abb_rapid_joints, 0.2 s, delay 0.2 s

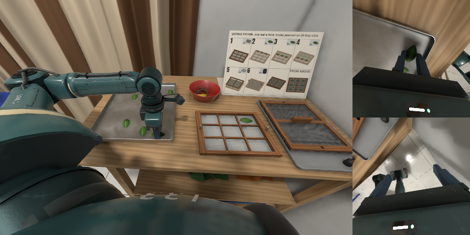R joints -27 125 24 106 118 -75 27, 418 -360 129, 0 0 -100, 0 -100 0, 110. L joints 69 72 -72 131 84 -93 3, 335 273 20, 0 0 -100, -83 -56 0, 28. Torso joints 274. Base. Head 32 44. Camera 99 43 406, 61 38 -70, 53 -85 0
T_ROB_R: MoveAbsJ [-27.1,125.0,23.8,105.7,118.3,-75.1,27.4], vmax, fine, tool0;
T_ROB_R: g_MoveTo 110.0;
T_ROB_L: MoveAbsJ [69.2,71.6,-71.8,131.3,83.9,-93.2,2.6], vmax, fine, tool0;
T_ROB_L: g_MoveTo 27.7;
Set_torso [274.3];
Set_base [0.0,0.0,0.0];
Set_head [31.9,44.0];

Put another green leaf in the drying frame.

T_ROB_L: MoveAbsJ [69.2,71.6,-71.7,131.2,83.8,-93.2,-3.3], vmax, fine, tool0;
T_ROB_L: g_MoveTo 39.7;
Set_base [-0.1,-0.1,0.0];
Set_head [31.8,44.0];
